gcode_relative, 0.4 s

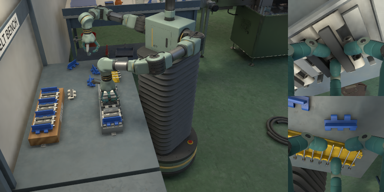R 357 -424 162, 0 0 -100, -77 -64 0, 30, tips 0 -23 132, 20 12 132, -20 12 131. L 539 -17 55, -1 2 -100, -58 -81 -1, 22, tips 0 22 132, 15 -9 131, -15 -10 132. Base. Camera 1266 962 942, -59 -56 -58, -69 73 -1

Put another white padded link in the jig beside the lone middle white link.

T1 G91 G1 X-11.7 Y-3.3 Z-58.3 A0.0 B0.2 C-32.7 S30.0
T1 M100 (thumb) 0.0 -1.8 0.3
T1 M100 (index) 1.3 0.9 1.8
T1 M100 (middle) -2.2 0.8 1.5
T2 G91 G1 X-4.1 Y9.2 Z24.3 A0.0 B0.0 C0.0 S35.8
T2 M100 (thumb) 0.0 3.7 0.0
T2 M100 (index) 5.7 -2.0 0.8
T2 M100 (middle) -4.1 -3.0 1.0
